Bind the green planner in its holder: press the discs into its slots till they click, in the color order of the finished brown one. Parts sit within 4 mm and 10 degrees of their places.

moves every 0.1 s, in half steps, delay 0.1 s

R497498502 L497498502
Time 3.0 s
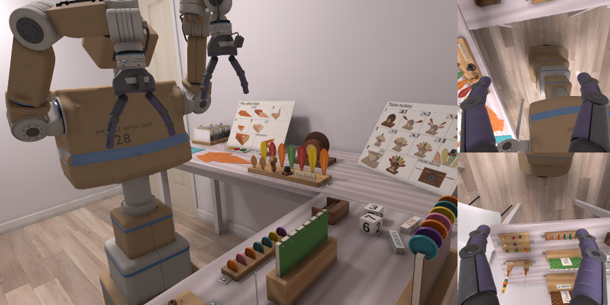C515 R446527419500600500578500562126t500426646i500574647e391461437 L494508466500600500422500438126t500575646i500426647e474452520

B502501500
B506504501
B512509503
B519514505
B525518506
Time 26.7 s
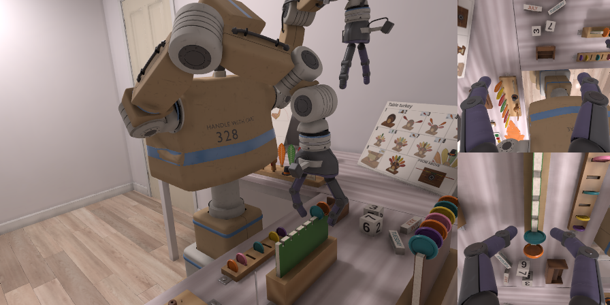C515 R538574397502600502430500571049t500467646i500533647e485481392 L582508458500600500429500429126t500575646i500426647e555452509

R497572502
R497560502
R496542501500500500500
R496534501
R497522502
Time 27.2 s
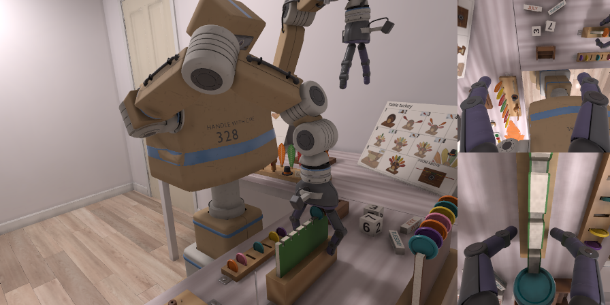C515 R538590397500600500430500571049t500467646i500533647e490490391 L582508458500600500429500429126t500575646i500426647e555452509

R496518501
R496520501
hold
R496506501e505516497
R497482502e499500498
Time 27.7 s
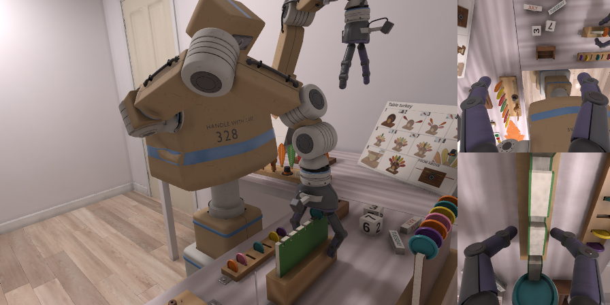C515 R538591397501600500430500571049t500467646i500533647e490492391 L582508458500600500429500429126t500575646i500426647e555452508

R499448503e494476506
R502412506
R502402506
R499420506
R498448504
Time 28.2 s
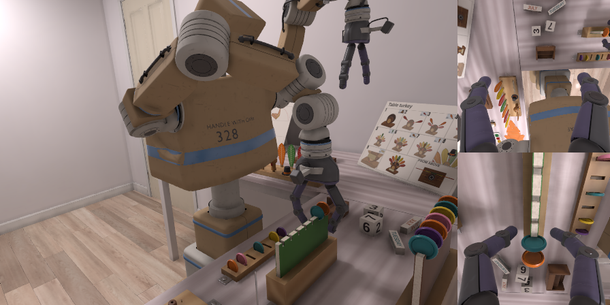C515 R539575398501600500430500571049t500467646i500533647e487484392 L582508458500600500429500429126t500575646i500426647e556451509

R498474501
R498492501
hold
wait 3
R497500502
hold
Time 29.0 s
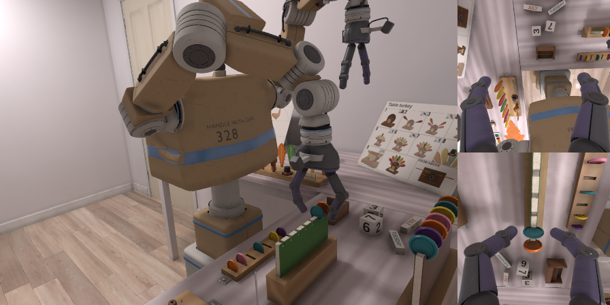C515 R539570398500600500430500571049t500467646i500533647e486481394 L582508458500600500429500429126t500575646i500426647e556451509

hold
hold
Rt500505500i500495500
hold
Rt500505500i500495500
Rt500505500i500495500
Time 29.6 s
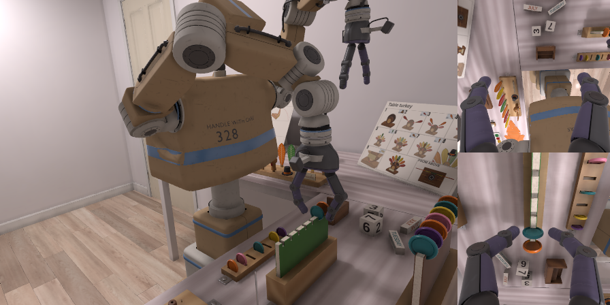C515 R538571398500600500430500571042t500471646i500529647e486481393 L582508458500600500429500429126t500575646i500426647e556451509

Rt500505500i500495500
Rt500505500i500495500
Rt500505500i500495500
Rt500505500i500495500
Rt500501500i500498500
Rt500504498i500493498
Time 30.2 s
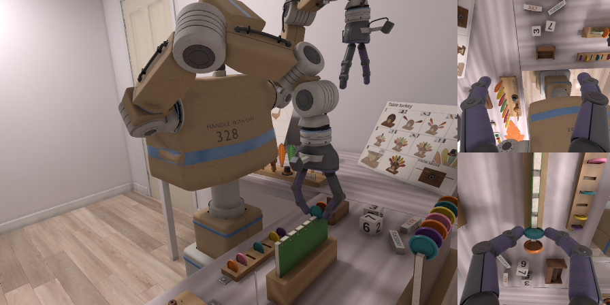C515 R538571398500600500430500571029t500478647i500523647e486481393 L582508458500600500429500429126t500575646i500426647e556451509

Rt500505498i500491497
R498498501t500507498i500490497
R498496501
R498492501
R498490501
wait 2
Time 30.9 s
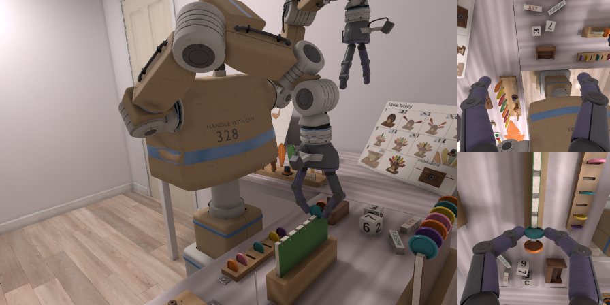C515 R538570398500600500430500571028t500478646i500522647e486481394 L582508458500600500429500429126t500575646i500426647e556451509

hold
R498500501t500503499i500495499
R497498502t500500499i500499500
R496482505t500498500i500502500
R493462507t500496500i500504500
R480442523t500496500i500505500
R461440543t500495500i500503500
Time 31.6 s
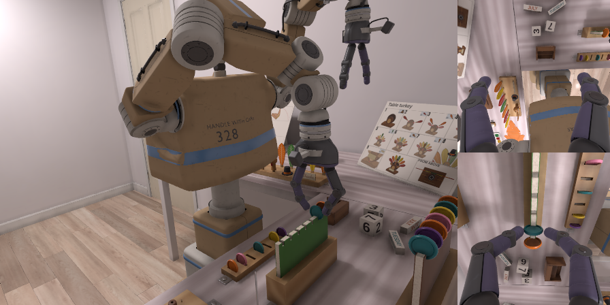C515 R538567398500600500430500571031t500476646i500524647e484479394 L582508458500600500429500429126t500575646i500426647e556451509

R445464561t500497500i500502500
R437500571
R439532567e489506488
R446556563
R457574551501500502500
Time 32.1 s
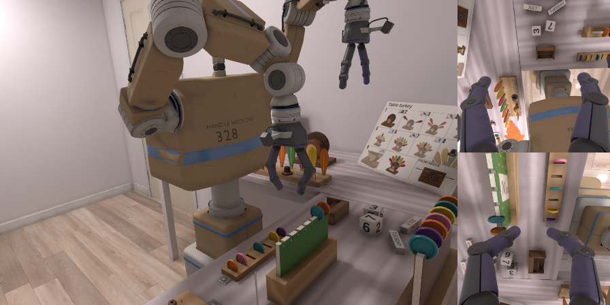C515 R526562412501600499430501571039t500472646i500527647e477473392 L582508458500600500429500429126t500575646i500426647e556452509

R466584539
R476592528
R483594518
R491586511
R494570506
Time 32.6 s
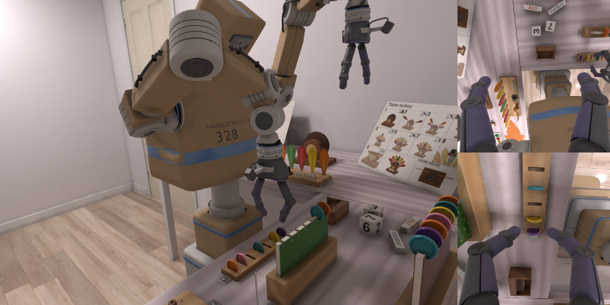C515 R518585421500600500430500571039t500472646i500528647e485486389 L582508458500600500429500429126t500575646i500426647e556452509

R497546502e517532501
R498528501
R498512501
R498502501
hold
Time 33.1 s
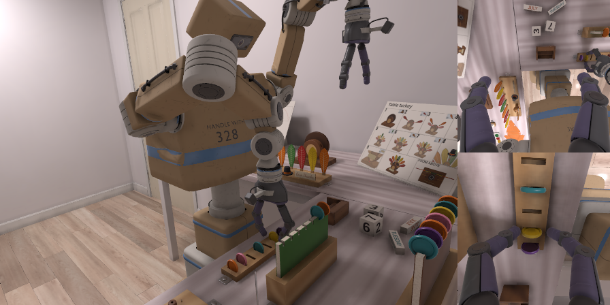C515 R517597422500600500430500571039t500472646i500528647e489494389 L582508458500600500429500429126t500575646i500426647e555452509

hold
hold
hold
R500496500
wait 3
R501498502t500505500i500494500
R503498501
Rt500505500
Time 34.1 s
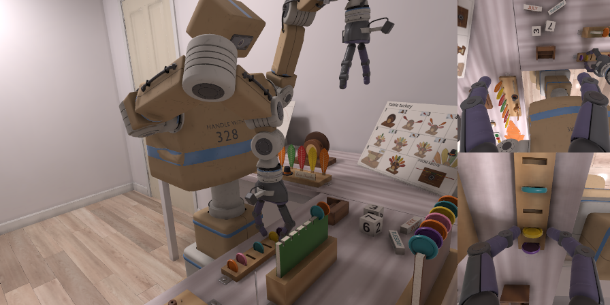C515 R518596422500600500430500571038t500473646i500527647e489494389 L582508458500600500429500429126t500575646i500426647e555452509

Rt500505500i500494500
Rt500502500i500498500
Rt500503499i500494498
Rt500505498i500491497
R498494501
R498478501t500507498i500491497
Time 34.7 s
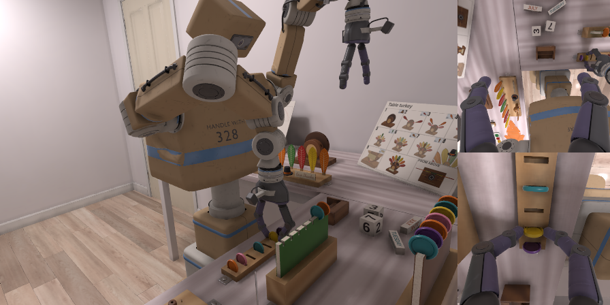C515 R518596422500600500430500571028t500477646i500521647e489494389 L582508458500600500429500429126t500575646i500426647e555452509

R498454501
R498426501
R499402496
R501392487
R504396473e450436507
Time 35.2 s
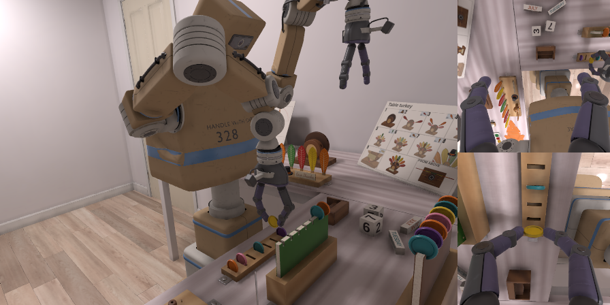C515 R518583421501600500430500571027t500478646i500521646e484485389 L582508458500600500429500429126t500575646i500426647e555452509

R515410451
R528430431
R543454416
R551478415
R554498426
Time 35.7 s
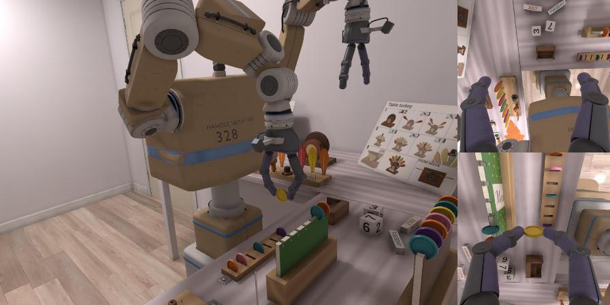C515 R524562407500600501430500571027t500478646i500521646e474474390 L582508458500600500429500429126t500575646i500426647e556452509

R546512440
R532520464
R517520482
R506512494
hold
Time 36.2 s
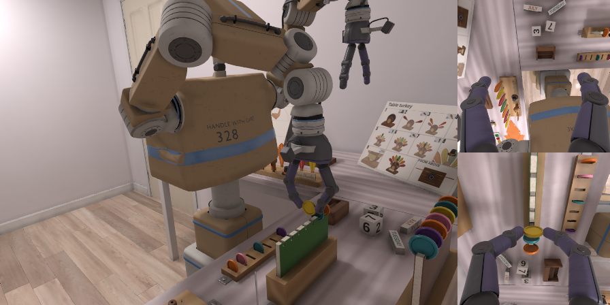C515 R534565394500600501430499571027t500478646i500521646e480478391 L582508458500600500429500429126t500575646i500426647e555452509

hold
hold
hold
R499502503
R499508503
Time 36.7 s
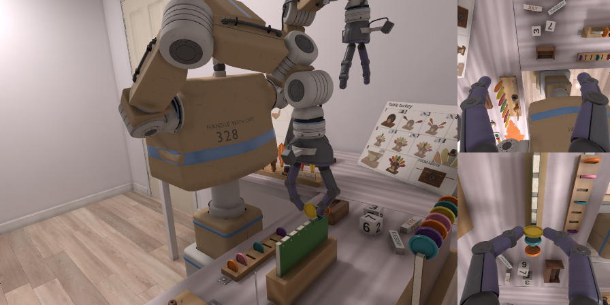C515 R534566393500600500430500571027t500478646i500521646e481479391 L582508458500600500429500429126t500575646i500426647e555452509

R498512504
R497512502
R498510501
R498508501
hold
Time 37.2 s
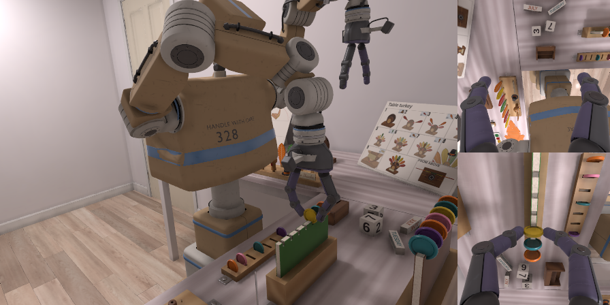C515 R534569393500600500430500571027t500478646i500521646e481480390 L582508458500600500429500429126t500575646i500426647e555452509

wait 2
Rt500503499i500496499
Rt500499500i500499500
Rt500498500i500502500
Rt500496500i500504500
Rt500490500i500511500
Rt500491500
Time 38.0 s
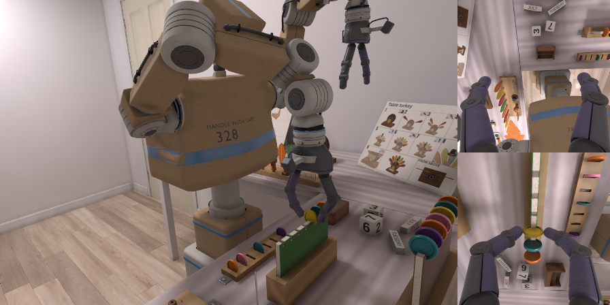C515 R534569393500600500430500571033t500474646i500524647e481481390 L582508458500600500429500429126t500575646i500426647e555452509

Rt500494500
hold
hold
hold
R498510501
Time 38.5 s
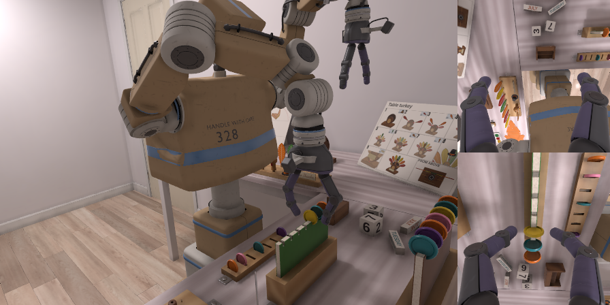C515 R534569393500600500430500571050t500467646i500533647e481481390 L582508458500600500429500429126t500575646i500426647e555452509

R498534501
R497558499
R494576499e518542488
R494574499
R496558501
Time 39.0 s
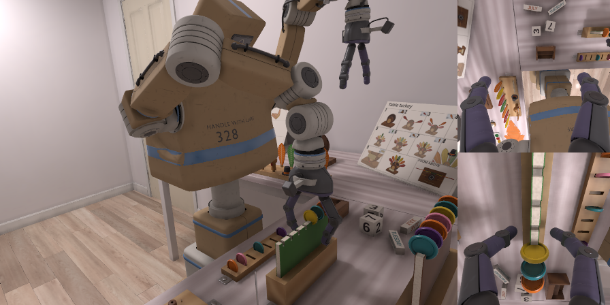C515 R534583393500600500430500571050t500467646i500533647e484487388 L582508458500600500429500429126t500575646i500426647e556452509

R498542501
R497532502
R497524502
R495518503
R494520502
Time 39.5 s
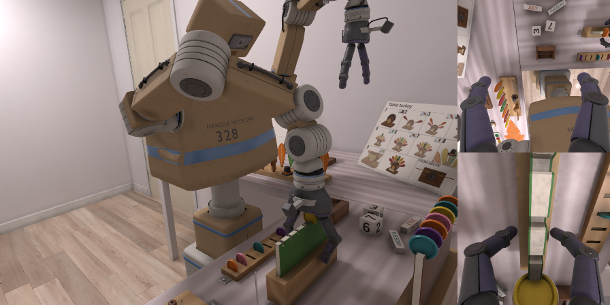C515 R534591393501600500430500571050t500467646i500533647e486493386 L582508458500600500429500429126t500575646i500426647e556451509

hold
R496506501
R498480501
R501448502
R502412506
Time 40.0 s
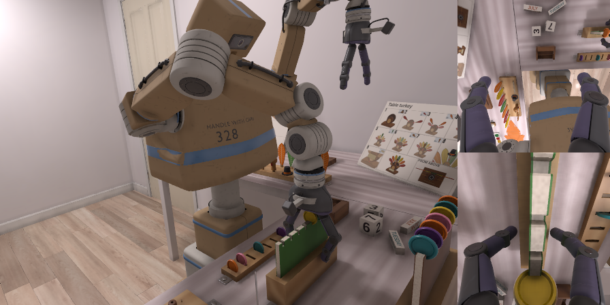C515 R534589393500600500430500571050t500467646i500533647e485493386 L582509458500600500429500429126t500575646i500426647e556452509

R500404507
R499420506
R499448503
R499476503
hold
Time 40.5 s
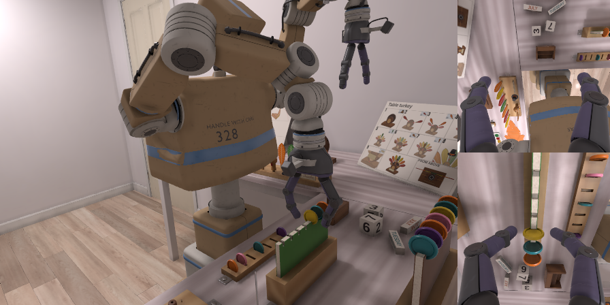C515 R534570393500600500430500571050t500467646i500533647e482482389 L582508458500600500429500429126t500575646i500426647e556451509

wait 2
Rt500505500i500495500
hold
Rt500505500i500495500
Rt500505500i500494500
Rt500505500i500494500
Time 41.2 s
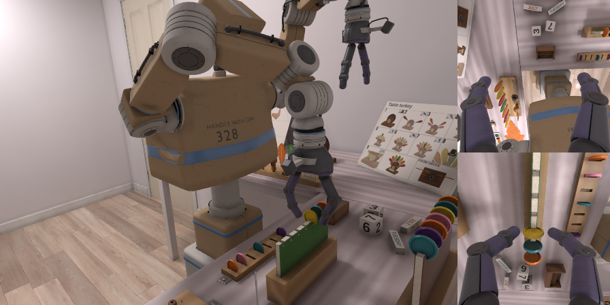C515 R534570393500600500430500571041t500471646i500529647e482481390 L582508458500600500429500429126t500575646i500426647e556451509

Rt500505500i500494500
Rt500505500i500494500
Rt500505500i500494500
Rt500502499i500497499
Rt500505498i500492497
R498496501i500491497
R498492501t500507498i500490497
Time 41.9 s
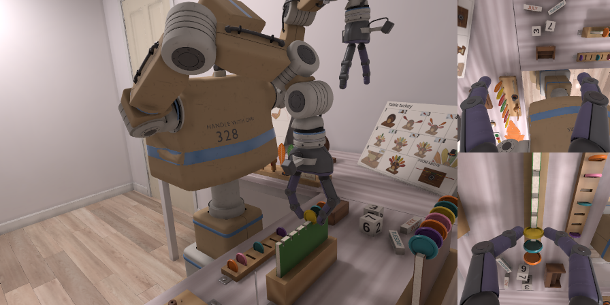C515 R534570393500600500430500571028t500477646i500522647e482481390 L582508458500600500429500429126t500575646i500426647e556451509

R498490501
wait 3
R499498503t500503499i500495499
Rt500500499i500499500
R498482504t500498500i500502500
R490460507t500496500i500504500
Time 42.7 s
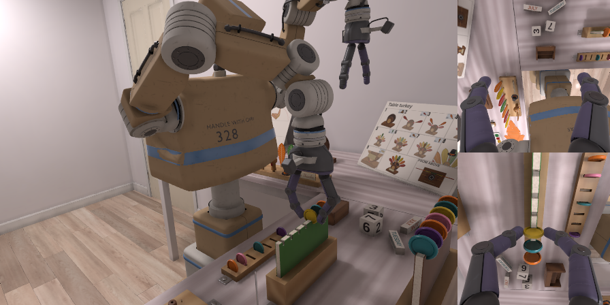C515 R534570393500600500430500571029t500477646i500522647e482481390 L582508458500600500429500429126t500575646i500426647e556451509

R467442515t500495500i500505499e467460508
R439440524t500496500i500505500
R411464526i500503500
R400496523
R401530518
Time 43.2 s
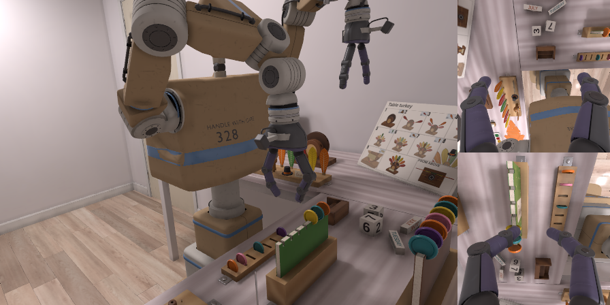C515 R521559398501600499430501571039t500472646i500527647e470473389 L582508458500600500429500429126t500575646i500426647e555452509

R408550513
R417570510
R432582507
R451594506e503552469
R467596505
